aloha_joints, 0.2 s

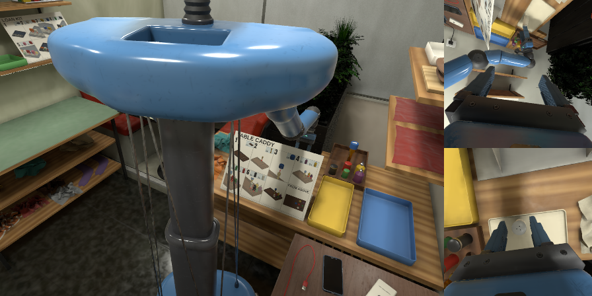R joints 24 39 47 -3 -109 -7, 518 -426 108, -37 12 -92, 30 95 0, 48. L joints -14 31 109 60 -106 -41, 511 -86 437, -3 -85 -53, 100 -4 0, 94. Torso joints 846. Base. Camera -675 -169 915, 82 12 -56, 16 -99 2
[-0.251, 0.539, 1.898, 1.045, -1.859, -0.723, 1.00, 0.426, 0.682, 0.824, -0.049, -1.903, -0.124, 0.51, 0.846, 0.000, 0.000, 0.000]

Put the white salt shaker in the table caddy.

[-0.250, 0.538, 1.900, 1.047, -1.859, -0.722, 1.00, 0.427, 0.681, 0.828, -0.048, -1.905, -0.122, 0.51, 0.846, 0.000, 0.000, 0.000]
